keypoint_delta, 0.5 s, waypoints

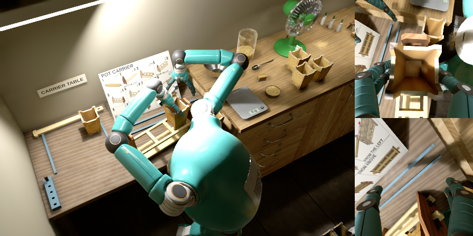R -10 1286 1326, 1 100 0, 98 -1 -20, 126, tips 0 -76 146, 12 74 147, -12 74 147. L -37 1212 1128, 36 89 27, 61 -1 -79, 83, tips 0 52 145, 12 -49 147, -12 -48 147. Base. Camera 1443, -2 75 66, 100 2 0

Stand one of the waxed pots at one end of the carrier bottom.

R500500500t500500500i500500500m500499500 L500562500491500512510500488t500482499i500515499m500516499
